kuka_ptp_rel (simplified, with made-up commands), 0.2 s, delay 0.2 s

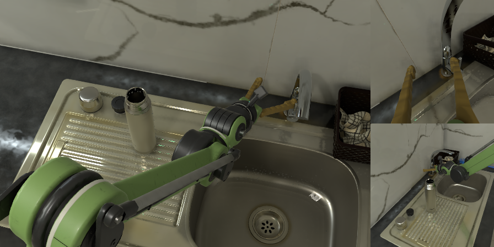R joints 20 30 136 -15 25 -163, 884 -330 98, 81 -41 -43, -45 -89 -1, 94. Torso joints 136. Camera 107 -288 1103, 52 14 -84, 24 -97 -2

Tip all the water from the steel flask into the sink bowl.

PTP_REL {A1 -1.69, A2 -4.11, A3 1.49, A4 -4.12, A5 0.14, A6 4.42}
GRIP(96.0)
